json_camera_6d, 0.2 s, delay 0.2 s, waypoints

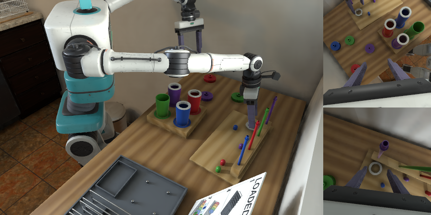R 384 48 1023, 22 82 52, -39 56 -73, 76. L 142 -246 1168, 11 90 42, -89 28 -36, 80. Base. Camera 1578, 1 -79 -62
{"right": {"position": [0.384, 0.048, 1.023], "rotation": [0.893, 0.041, -0.448, -0.391, 0.564, -0.727], "gripper": 0.076}, "left": {"position": [0.142, -0.246, 1.168], "rotation": [0.440, 0.332, -0.834, -0.891, 0.278, -0.359], "gripper": 0.080}, "base": [0.000, 0.000, 0.000]}

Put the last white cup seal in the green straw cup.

{"right": {"position": [0.389, 0.052, 1.027], "rotation": [0.884, 0.044, -0.465, -0.407, 0.563, -0.719], "gripper": 0.076}, "left": {"position": [0.142, -0.246, 1.167], "rotation": [0.444, 0.325, -0.835, -0.889, 0.277, -0.365], "gripper": 0.080}, "base": [0.000, 0.000, 0.000]}
